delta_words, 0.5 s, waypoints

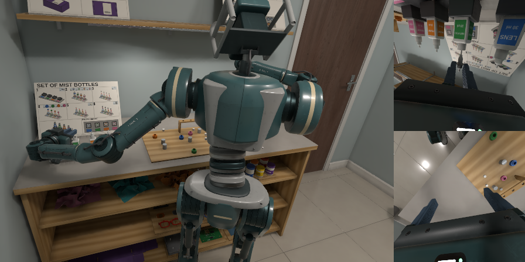R 229 407 1162, 0 100 0, -99 0 17, 110. L -533 530 977, 14 9 99, -98 -12 15, 17. Base. Camera 663, 3 44 90, 100 -8 0

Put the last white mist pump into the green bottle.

R right 0 L down 24 tipaway 0 close 3 B500500500
